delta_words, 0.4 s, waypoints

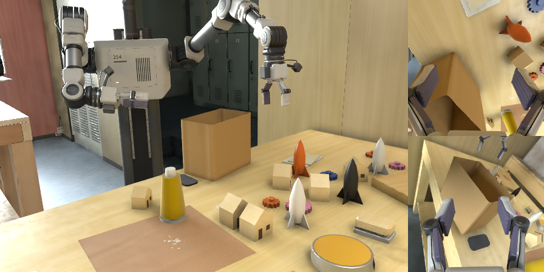R -200 196 1153, 98 14 15, 21 -50 -84, 60. L 229 228 1167, 3 100 -10, 39 -10 -92, 96. Camera 1225, -1 27 96, 100 3 0

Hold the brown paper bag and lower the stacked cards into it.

R right 72 down 10 near 11 tipnear 12 ccw 12 tipleft 5 close 7 L right 63 down 82 away 18 ccw 14 tipleft 6
